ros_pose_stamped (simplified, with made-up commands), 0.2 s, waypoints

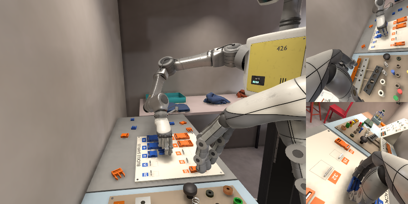R 538 -131 834, -1 0 -100, 25 97 0, 33, tips 14 24 134, 25 74 135, 7 74 135, -11 47 60. L 602 343 1066, 0 0 -100, -50 86 0, 104, tips 9 10 133, 25 -112 135, 6 -113 135, -11 -113 131. Base. Camera 789 488 1224, -29 -93 -23, -95 30 -4
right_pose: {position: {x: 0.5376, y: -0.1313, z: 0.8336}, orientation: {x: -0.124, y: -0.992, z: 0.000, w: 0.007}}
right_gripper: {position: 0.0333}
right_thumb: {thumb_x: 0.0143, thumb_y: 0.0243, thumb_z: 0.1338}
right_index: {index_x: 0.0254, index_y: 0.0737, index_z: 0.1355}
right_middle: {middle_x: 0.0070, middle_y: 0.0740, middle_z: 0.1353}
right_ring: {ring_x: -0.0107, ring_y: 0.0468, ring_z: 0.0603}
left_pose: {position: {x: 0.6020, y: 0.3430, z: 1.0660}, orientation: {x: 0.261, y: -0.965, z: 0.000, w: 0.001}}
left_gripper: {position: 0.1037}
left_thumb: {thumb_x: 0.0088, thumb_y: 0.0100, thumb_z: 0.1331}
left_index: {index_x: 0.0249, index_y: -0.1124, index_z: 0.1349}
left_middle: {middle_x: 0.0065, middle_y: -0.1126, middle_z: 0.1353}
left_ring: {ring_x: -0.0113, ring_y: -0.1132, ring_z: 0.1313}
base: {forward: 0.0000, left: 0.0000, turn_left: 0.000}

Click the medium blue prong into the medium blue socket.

right_pose: {position: {x: 0.5397, y: -0.1319, z: 0.8257}, orientation: {x: -0.125, y: -0.992, z: 0.000, w: 0.006}}
right_gripper: {position: 0.0187}
right_thumb: {thumb_x: 0.0173, thumb_y: 0.0683, thumb_z: 0.1147}
right_index: {index_x: 0.0222, index_y: 0.0498, index_z: 0.1274}
right_middle: {middle_x: 0.0056, middle_y: 0.0521, middle_z: 0.1251}
right_ring: {ring_x: -0.0106, ring_y: 0.0461, ring_z: 0.0606}
left_pose: {position: {x: 0.6020, y: 0.3431, z: 1.0660}, orientation: {x: 0.261, y: -0.965, z: 0.000, w: 0.001}}
base: {forward: -0.0001, left: 0.0000, turn_left: 0.000}
